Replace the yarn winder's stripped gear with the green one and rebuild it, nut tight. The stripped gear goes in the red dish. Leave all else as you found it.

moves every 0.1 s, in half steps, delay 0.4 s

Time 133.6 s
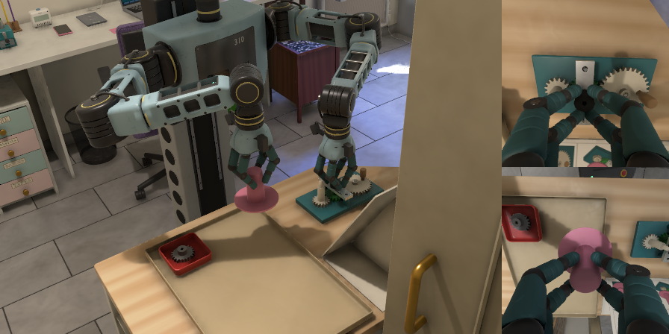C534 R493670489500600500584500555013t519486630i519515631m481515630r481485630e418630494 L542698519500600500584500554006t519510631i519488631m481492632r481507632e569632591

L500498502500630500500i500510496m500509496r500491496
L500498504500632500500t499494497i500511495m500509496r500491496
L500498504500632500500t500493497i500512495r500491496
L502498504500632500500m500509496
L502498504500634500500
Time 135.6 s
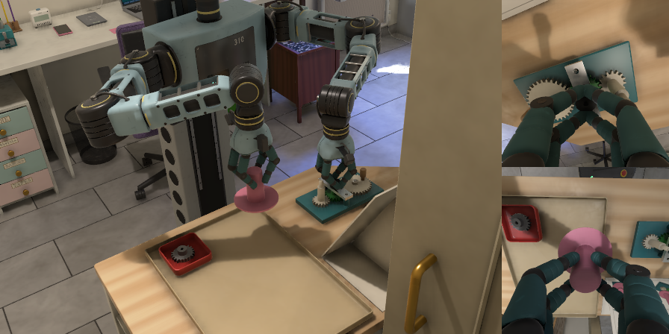C534 R493670489500600500584500555013t519486630i519515631m481515630r481485630e418630494 L542698520501600500401501487000t519503630i519495630m481498629r481504630e569635591

L500498502500634500500
L500498502500634500500
L500498504500624500500
L500498504500588500500t499498499i500507497m500503498r500491496
Li500508496m500502499
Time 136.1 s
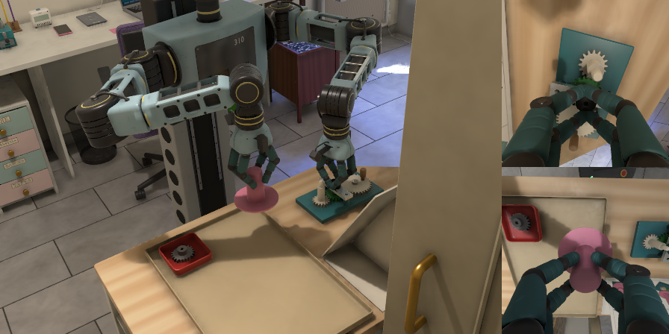C534 R493670489500600500584500555013t519486630i519515631m481515630r481485630e418630494 L542698519501600500437501578000t520502630i519495630m481499629r481505630e569636591

Lt499500500i500512495m500503499r500486494
R500498504 Lt499499500i500514493m500504498r500485493
Li500515493m500505498r500484492
Li500514493
Lt499505502i500508496m500498501r500491495
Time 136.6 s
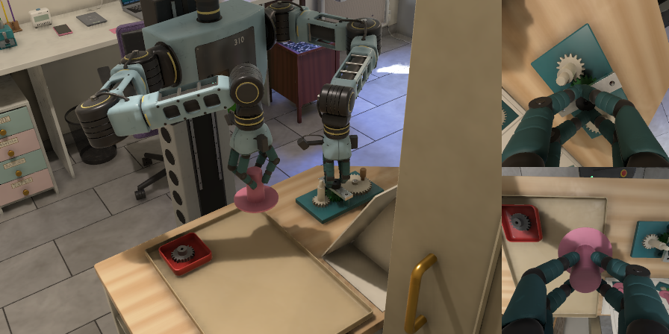C534 R493670489500600500584500555013t519486630i519515631m481515630r481485630e418630494 L542697519500600499501501600000t520499628i519491632m481501627r481509632e569636591

Lt499517503i500494499m500485503r500504498
Lt499525503i500485499m500476503r500514498
Lt499527503i500484500m500473504r500514499
Lt499520502i500488500m500474503
Lt499507500m500489501
L500498502t499500500m500498500
L500498502500492500500t500498500
L500498502500454500500t500498500
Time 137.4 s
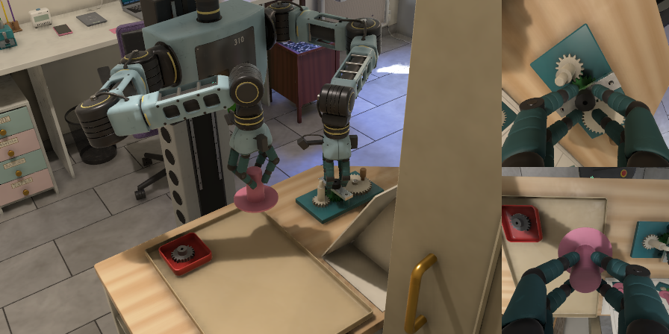C534 R493670489500600500584500555013t519486630i519515631m481515630r481485630e418630494 L542698520500600499502501600023t519520631i519481631m481484630r481519631e569636591

L500498502500410500500
L500498504500380500500
L500498504500374500500
Ri501484493m501487494r501514495 L504500512498396500500e506496506
L507502518498424500500e512496514
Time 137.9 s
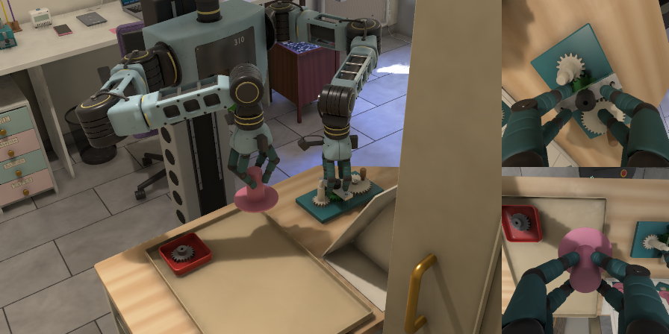C534 R493670489500600500584500555013t519486630i519515631m481515630r481485630e418630494 L542698519500600500493500600034t518526631i519475631m481474631r481525631e569636591

L511504524498444500500e515496519
L511504524500456500500
L507500518500470500500
hold
hold
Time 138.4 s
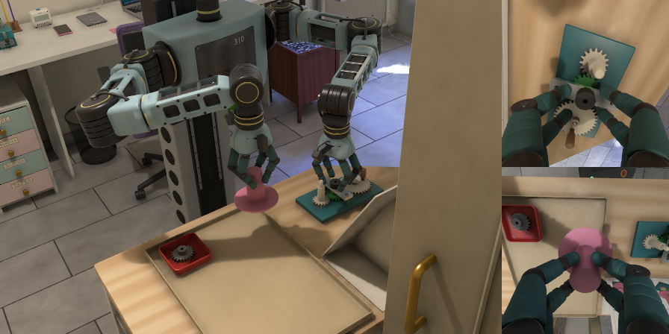C534 R493670489500600500584500555013t519485630i519515631m481515630r481485630e418630494 L543698521501600500423501563034t518525631i519475631m481475631r481525631e570636592

Ri501485494m501487495r501515495
hold
Lt500494500i500506500m500506500r500493500
Lt500496499i500504499m500503499r500496499
Lt500490497i500517495m500516496r500483495
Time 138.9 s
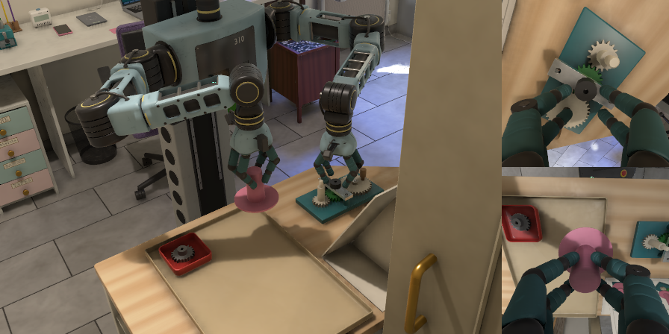C534 R493670489500600500584500555013t519485630i519514631m481515630r481485630e418630494 L544698524501600499411501545034t518525631i519475631m481475631r481525631e572635595

Lt500496500i500505500m500504500r500494500
Lt500502501i500498501m500503501
Lm500500502r500500502
Lm500502501
Ri501485494m501487495r501515494 Lt500489496i500517494m500513495r500486494
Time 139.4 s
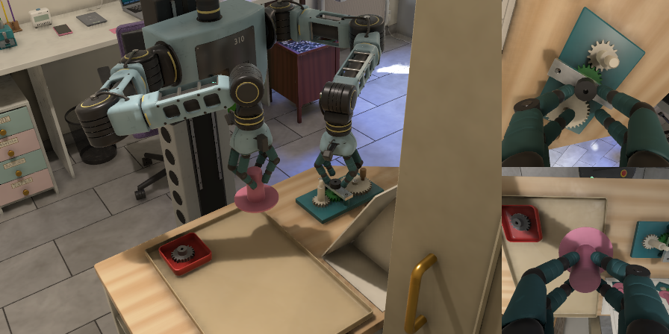C534 R493670489500600500584500555013t519485630i519514631m481515630r481485631e418630494 L544698524501600500411501546024t518521630i519480630m481480630r481519630e572635595

Lt500479491i500531485m500526486r500473485
Lt500473487i500539477m500533478r500466477
L500498502500502500500t500475488i500537478m500525483r500475483
L504498502500516500500m500524484
L506498500500532500500t500476489
L506498498500544500500
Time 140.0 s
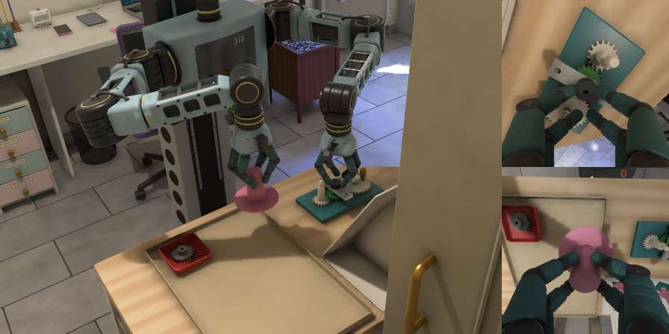C534 R493670489500600500584500555013t519485630i519514631m481515630r481485631e418630494 L544698524501600500411501546022t518520630i519481631m481489629r481509629e572635595

L506498498500548500500
L506498496500550500500
L506498496500548500500
L504498498500538500500
L504498500500528502500
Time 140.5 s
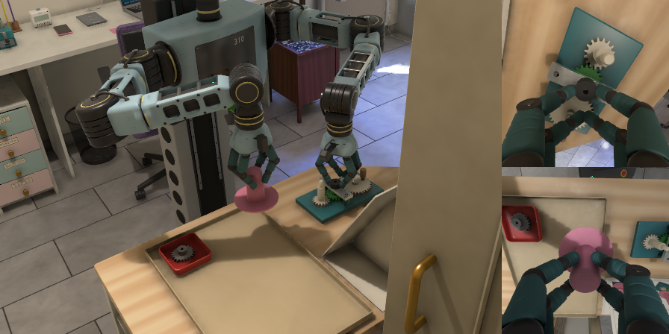C534 R493670489500600500584500555013t519485630i519514631m481515630r481485631e418630494 L545698523501600500419501559020t519519630i519482630m481494627r481504626e572635595

L500498502500500500500
hold
Ri501485494m501487495r501515494
Ri501485494m501487495r501515494
Ri501485494m501487495r501515494
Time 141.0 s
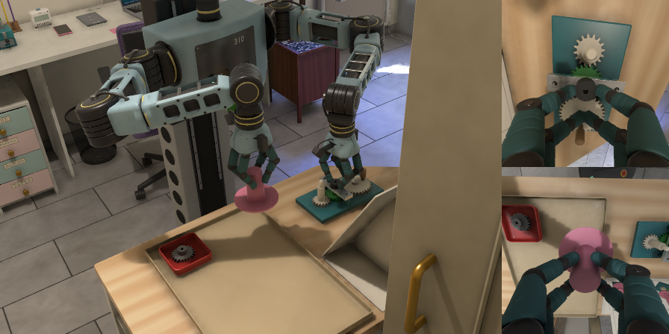C534 R493670489500600500584500555013t519485630i519514631m481515630r481485631e418630494 L546698522500600500441500581021t520519630i519482630m481494627r481504626e571636594

Ri501485494m501487495r501515493 Lt499477490i501536480m500523485r500478485
Lt500488496i500519493m500512494r500489494
Ri501485494m501487495r501515494 Lt500501500i500499500m500499500r500501500
Ri501485494m501487495r501515494 Lt500502500i500497500m500498500r500502500
Ri501485494m501487495r501515494 Lt500504500i500496500m500496500r500504500
Ri501485494m501487495r501515494 Lt499505500i500495500m500490502r500512502
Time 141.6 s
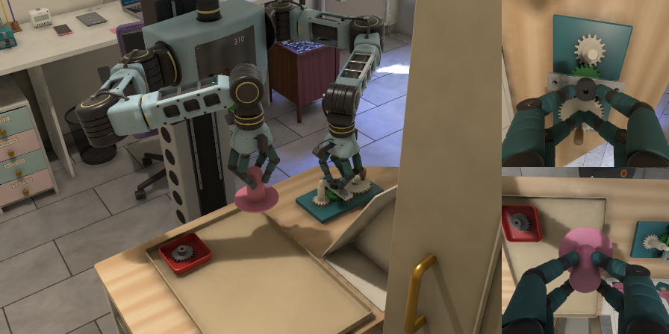C534 R493670489500600500584500555013t519486630i519515631m481515630r481485631e418630494 L546698522501600500438500578020t519519630i519482630m481494627r481504626e571636594

Ri501485494m501487495r501515494 L500500504t499506501i500495500m500487503r500515503
Ri501485494m501487495r501515494 Lt499503501i500497500m500488503r500514503
Ri501485494m501487495r501515494 Lt500500501m500491502r500510502
Ri501485494m501487495r501515494 L500486502t500498500
Ri501485494m501487495r501515494 L500466502m500497501r500504501
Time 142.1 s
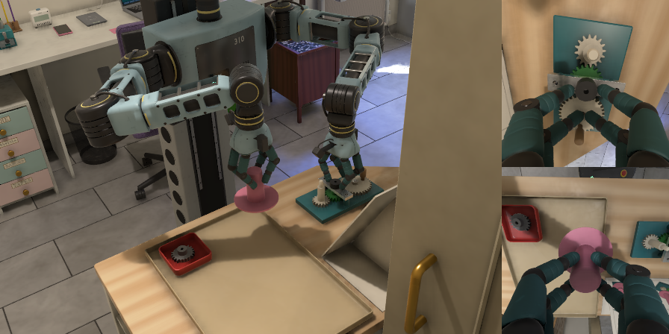C534 R493670489500600500584500555013t519486630i519515631m481515630r481485630e418630494 L546698522501600500438500579029t520523630i519478631m481489627r481509627e571636594

Ri501485494m501487495r501515494 L504440504m500498501
Ri501485494m501487495r501515494 L512420506
R512498510i501485494m501487495r501515494 L530418511500492500500m500499500
R531498523i501485494m501487495r501515494 L553432518500480500500
R561498540i501485494m501487495r501515494 L571450523500468502500
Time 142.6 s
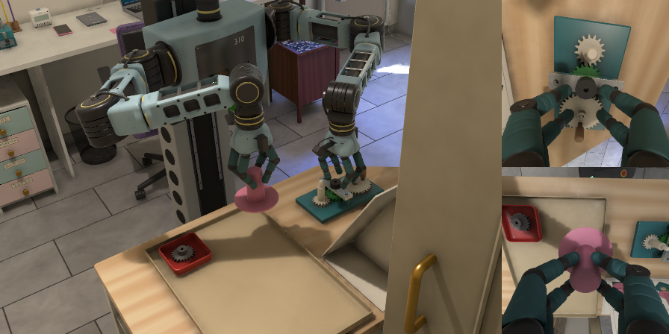C534 R493670489500600500584500555013t519486630i519515631m481515630r481485630e418630494 L546697522501600500438500579034t519525631i519475631m481477630r481523630e571635594

R584498557i501485494m501487495r501515494 L585464527500460502500
R602498568i501485494m501487495r501515494 L589472527500458500500
R609498574i501485494m501487495r501515494 L589476527500458500500
R611500574i501485494m501487495r501515494 L589476527500458500500
R609500574i501485494m501487495r501515494 L587476527500458500500
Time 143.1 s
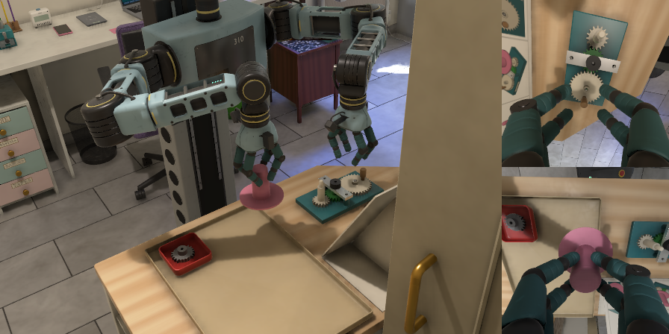C534 R498670492500600500584500555013t519486630i519515631m481515630r481485630e423630494 L554681525500600500431501572034t519525631i519475631m481475631r481525631e574629599

R596510565i501485494m501487495r501515494 L587476527500458498500
R574522553i501485494m501487495r501515494 L583476525500460498500
R547532534i501485494m501487495r501515494 L573480523500464498500
R521530517i501485494m501487495r501515494 L557484518500472500500
R504522504i501485494m501487495r501515494 L538488511500480500500
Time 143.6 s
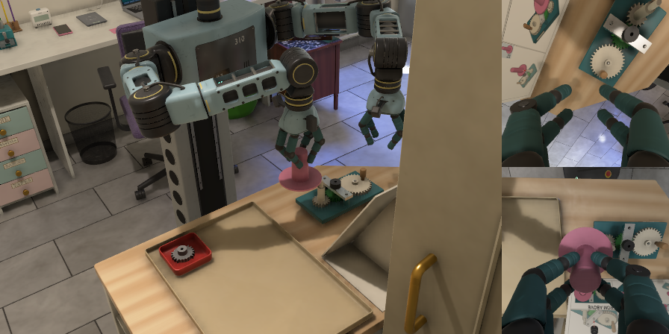C534 R522670507499600500584500555013t519486630i519515631m481515630r481485630e447628497 L574675530499600500411500546034t519525631i519475631m481475631r481525631e579627607

Ri501485494m501487495r501515494 L518492507
R496504500i501485494m501487495r501515494
Ri501485494m501487495r501515494
Ri501485494m501487495r501515494 L498498502500500498500
Ri501485494m501487495r501515494
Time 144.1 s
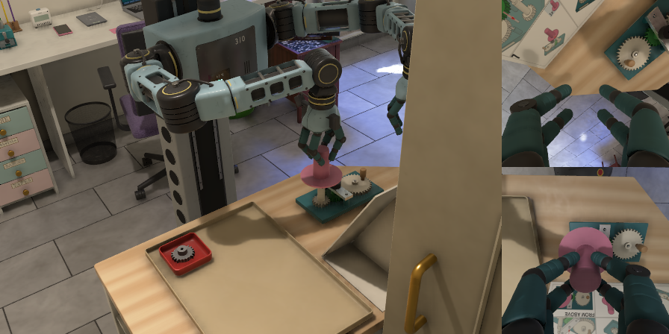C534 R532675514500600500584500555013t519486630i519515631m481515630r481485630e457630502 L589671535499600499402499522034t519525631i519475631m481475631r481525631e580626611

Ri501485494m501487495r501515494
Ri501485494m501487495r501515494 L496500500
R496498500i502485494m502487495r501515494 L494498500
Ri502485494m502487495r502515494 L494498500
Ri502485494m502487495r502515494
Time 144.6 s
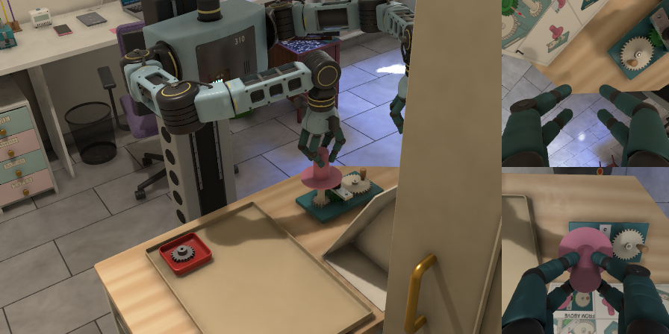C534 R532676514500600500584500555013t519486630i519515631m481515630r481485630e457630501 L590671535500600499402500520034t519525631i519475631m481475631r481525631e580626611

Ri502485494m502487495r502515494
Ri502485494m502487495r502515494
Ri502485494m502487495r502515494
R496500500i502485494m502487495r502515494
R496500498i502485494m502487495r502515494
R496504496i502485494m502487495r502515494
R496506498i502485494m502487495r502515494
R498510500i502485494m502487495r502515494
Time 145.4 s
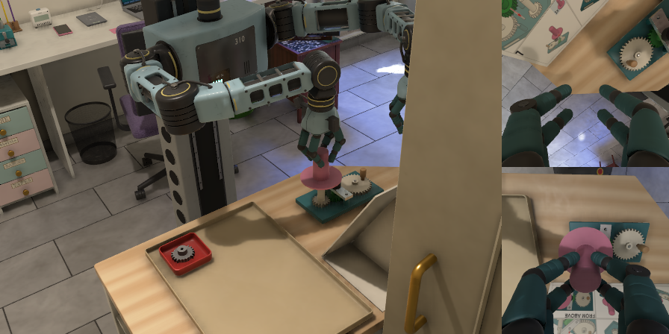C534 R532676514500600500584500555013t519486630i519515631m481515630r481485630e457630501 L590671535500600499402500520034t519525631i519475631m481475631r481525631e580626610

R498510500i502485494m502487495r502515494
R498512500i502485494m502487495r502515494
R498512502i502485494m502487495r502515494
R498512502i502485494m502487495r502515494
R498510502i502485494m502487495r502515494
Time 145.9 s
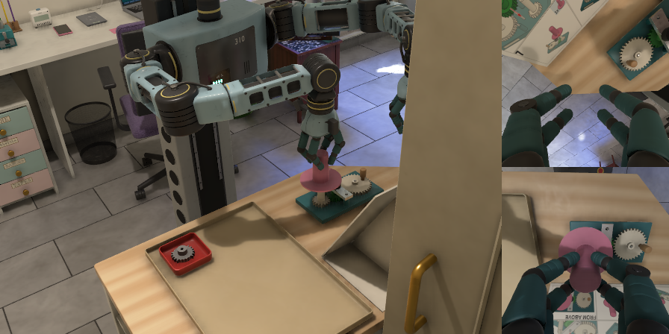C534 R532677513500600500584500555013t519486630i519515631m481515630r481485630e457631501 L590671535500600499402500520034t519525631i519475631m481475631r481525631e580626611

R498510500i502485494m502487495r502515494
R496510500i502485494m502487495r502515494
R496510502i502485494m502487495r502515494
R496510502i502485494m502487495r502515494
R498510502i502485494m502487495r502515494
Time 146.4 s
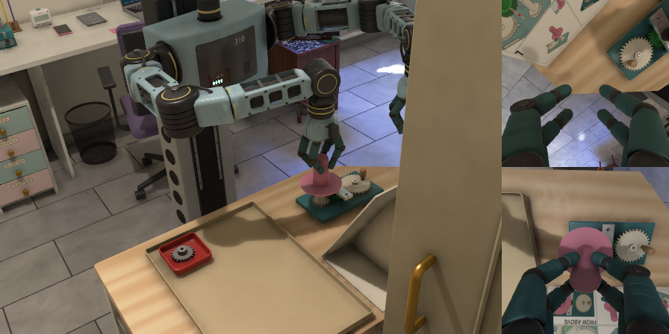C534 R532680514500600500584500555013t519486630i519515631m481515630r481485630e457632501 L590671535500600499402500520034t519525631i519475631m481475631r481525631e580626611

Ri502485494m502487495r502515494
Ri502485494m502487495r502515494
R498498500i502485494m502487495r502515494
Ri502485494m502487495r502515494
Ri502485494m502487495r502515494
